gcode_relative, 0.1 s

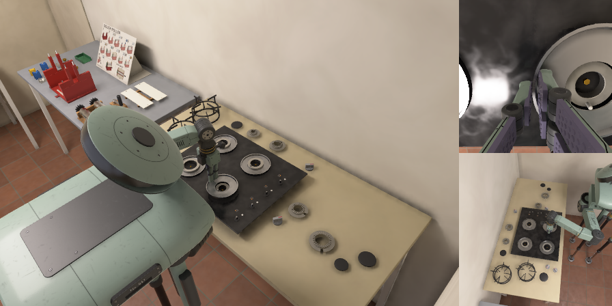R 511 248 907, 0 0 -100, 0 -100 0, 6. Base. Camera -92 -636 1972, 47 58 -66, 73 -68 -8

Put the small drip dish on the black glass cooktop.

G91 G1 X-0.1 Y0.3 Z-2.2 A0.0 B0.0 C0.0 S0.2
